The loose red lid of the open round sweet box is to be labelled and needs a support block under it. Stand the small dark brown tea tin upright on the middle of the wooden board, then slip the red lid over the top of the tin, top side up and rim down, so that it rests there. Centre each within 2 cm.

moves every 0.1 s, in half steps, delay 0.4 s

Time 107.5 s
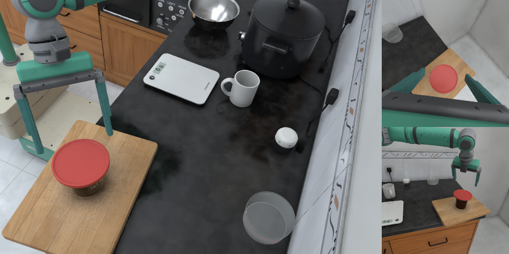C552 R452645352518589458409500460128e510583448

hold
hold
hold
hold
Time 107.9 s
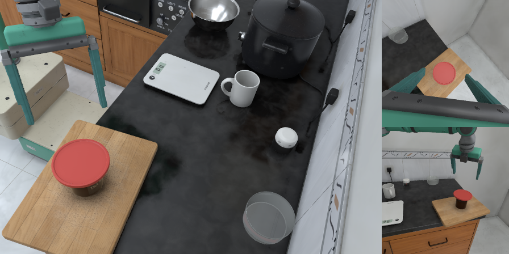C552 R449635357518589459408500460128e510577450

hold
hold
hold
hold
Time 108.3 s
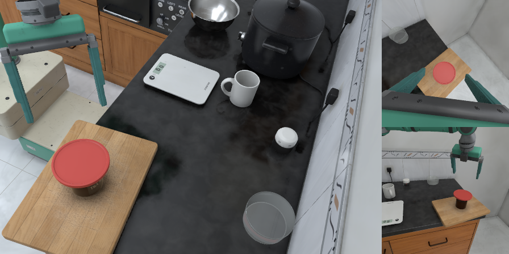C552 R449635357518589459408500460128e510577449

hold
hold
hold
hold
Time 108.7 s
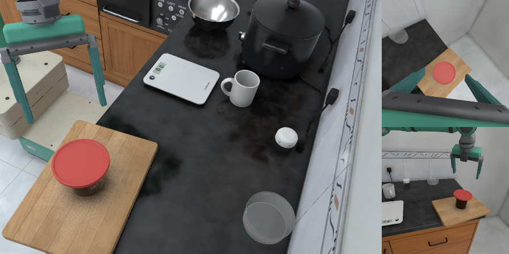C552 R449635357518589459408500460128e510577449

done
